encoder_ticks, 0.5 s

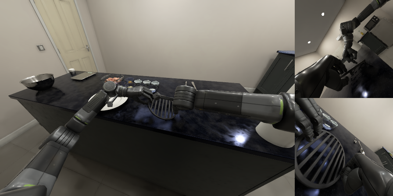R joints 113 15 -102 94 -120 74 -93, 578 14 923, 11 1 -99, 99 -1 11, 0, tips 21 44 80, 18 45 123, 6 43 75, -10 40 66, -22 39 60. L joints 64 44 -36 79 126 -66 -72, 577 168 965, 26 -62 -74, -2 76 -65, 15, tips 16 -34 123, 21 -63 124, 4 -66 125, -12 -66 122, -28 -68 109. Torso joints 196. Camera 151 28 1298, 78 27 -56, 30 -95 -4
3329,2218,892,3115,678,2895,987,0,21,44,80,18,45,123,6,43,75,-10,40,66,-22,39,60,2780,2550,1633,2947,3484,1292,1225,15,16,-34,123,21,-63,124,4,-66,125,-12,-66,122,-28,-68,109,196

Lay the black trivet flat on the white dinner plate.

3327,2212,890,3112,690,2897,982,0,22,45,81,17,49,125,6,43,75,-10,40,67,-22,39,59,2799,2524,1623,2949,3461,1310,1251,20,15,-29,125,21,-66,126,4,-61,126,-12,-61,122,-28,-63,109,195
